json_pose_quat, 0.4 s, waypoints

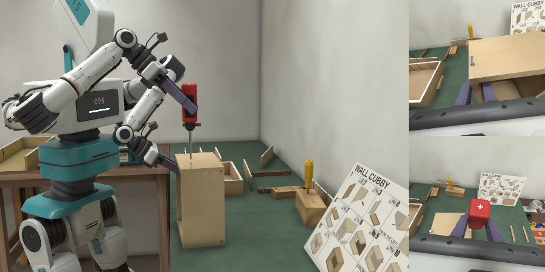R 565 -63 430, 61 36 -71, 51 -86 0, 42. L 446 93 174, 64 51 -58, 63 -78 0, 25. Base. Camera 1162 -1036 577, -49 85 -20, 87 50 -2
{"right": {"position": [0.565, -0.063, 0.430], "rotation": [0.101, -0.892, -0.242, -0.369], "gripper": 0.042}, "left": {"position": [0.446, 0.093, 0.174], "rotation": [0.153, -0.836, -0.297, -0.435], "gripper": 0.025}, "base": [0.000, 0.000, 0.000]}

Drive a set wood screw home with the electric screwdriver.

{"right": {"position": [0.564, -0.063, 0.431], "rotation": [0.101, -0.891, -0.242, -0.370], "gripper": 0.001}, "left": {"position": [0.449, 0.096, 0.172], "rotation": [0.152, -0.837, -0.296, -0.435], "gripper": 0.000}}
